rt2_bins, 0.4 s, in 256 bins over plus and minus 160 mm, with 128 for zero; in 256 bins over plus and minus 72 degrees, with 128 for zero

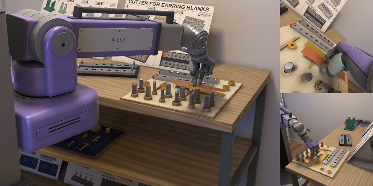R 712 24 62, -2 5 -100, 96 27 0, 13, tips 16 34 120, 23 60 122, 6 66 122, -8 28 65, -17 31 57. Base. Camera -544 -895 626, 67 64 -37, 69 -72 1

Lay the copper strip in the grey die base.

0 128 130 132 128 128 128 254 128 128 128 128 128 128 128 127 128 128 128 128 128 128 128 128 128 128
